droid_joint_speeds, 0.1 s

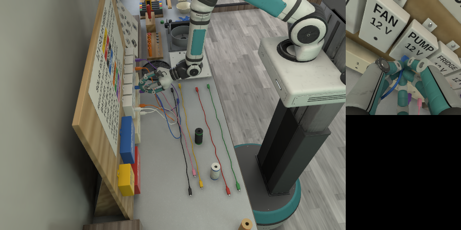R joints 18 57 117 -19 -64 110, 672 -122 246, 94 0 -34, -10 -95 -29, 6, tips 0 -11 146, 12 -4 147, 2 7 143, -10 11 148, -13 -4 147. Torso joints 922. Base. Camera 562 768 1059, -1 -65 -76, -100 8 -5

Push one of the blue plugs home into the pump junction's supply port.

[0.02, 0.00, 0.07, -0.01, -0.07, -0.02, 0.97, 0.000, -0.019, 0.000, 0.010, -0.004, -0.001, 0.000, 0.000, 0.000, -0.008, 0.012, 0.002, -0.011, -0.002, 0.005, 0.000, 0.000, 0.000, 0.00]
